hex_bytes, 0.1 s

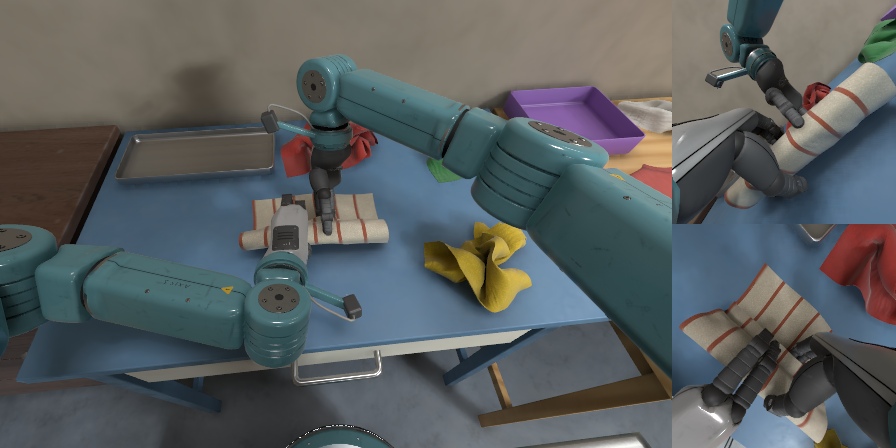R -15 432 302, 8 53 -84, -5 85 53, 47, tips 15 19 124, 21 81 125, 4 81 125. L -64 444 296, -5 87 49, 8 49 -87, 57, tips 15 -11 124, 21 -83 125, 4 -83 125. Base. Head -6 54. Camera 1262, 0 81 58, 100 0 0

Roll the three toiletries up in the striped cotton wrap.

800800800800800800A9D80080080080080080080080080080080080080080080084C800800800800800800800800800800800800800800
